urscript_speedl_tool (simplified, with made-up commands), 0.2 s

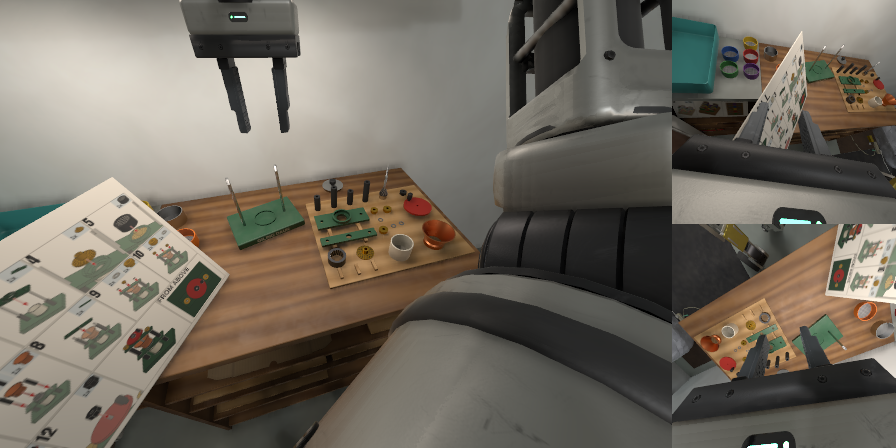R -99 119 325, 0 100 -9, -100 0 -3, 44. L -446 159 21, 5 58 81, 100 -8 0, 44. Base. Head -44 44. Camera 497, 0 69 72, 100 0 0

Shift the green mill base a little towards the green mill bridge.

right: speedl(in_tool([-0.075, -0.046, 0.079, -0.07, 0.09, 0.71]), a=5)
right: rq_move(153)
left: speedl(in_tool([0.062, 0.103, 0.088, -0.39, 0.37, 0.38]), a=5)
left: rq_move(154)
set_base([0.000, 0.000, 0.00])
set_head([0.00, 0.00])
